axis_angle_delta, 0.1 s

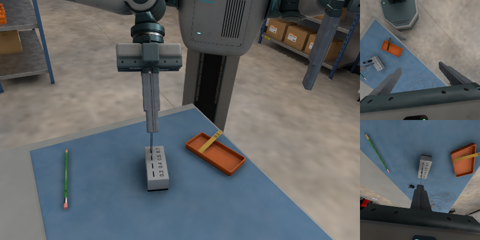R 663 -116 129, 60 20 -78, -31 95 1, 0. L 656 219 270, 0 0 -100, 0 100 0, 128. Camera 1092 -27 468, -81 -7 -59, -14 99 8

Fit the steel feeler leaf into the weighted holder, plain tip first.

right position: 0.0 0.0 -0.4
left position: 0.0 0.0 0.0
